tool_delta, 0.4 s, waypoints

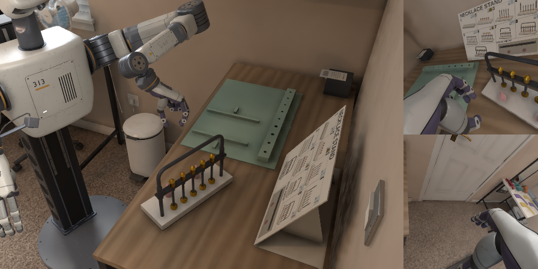R -436 656 547, 0 100 0, 39 0 -92, 96, tips 15 -12 123, 21 106 124, 4 106 125, -13 107 122, -28 104 102. L -93 694 934, 4 98 -20, -98 0 -21, 32, tips 15 -23 124, 24 -70 125, 6 -70 126, -10 -40 66, -21 -39 60. Base. Camera 897, 0 62 78, 100 1 0

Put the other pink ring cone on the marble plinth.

done
